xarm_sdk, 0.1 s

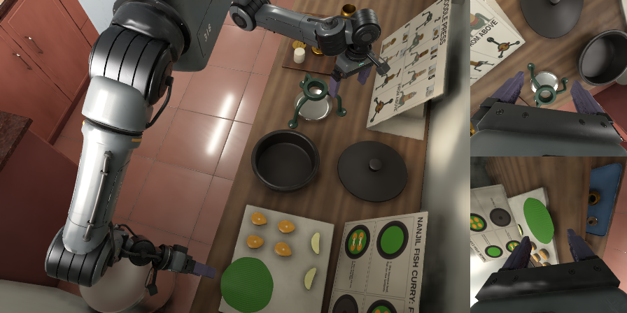R 99 -460 73, 74 2 -67, -67 -2 -74, 72. L 390 157 243, 0 -12 -99, -72 -69 8, 94. Base. Camera 337 -529 1120, -22 39 -90, 95 28 -11
right.set_servo_cartesian([98.8, -459.6, 73.0, -132.0, 0.0, -88.7])
right.set_gripper_position(648)
left.set_servo_cartesian([390.1, 157.1, 242.5, 175.3, -4.7, -46.0])
left.set_gripper_position(850)
base.move(0.0, 0.0, 0.0)

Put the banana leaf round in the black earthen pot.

right.set_servo_cartesian([98.2, -461.3, 61.1, -132.5, 0.1, -88.7])
right.set_gripper_position(352)
left.set_servo_cartesian([390.3, 156.3, 242.5, 175.3, -4.8, -46.0])
base.move(-0.2, -0.1, 0.0)
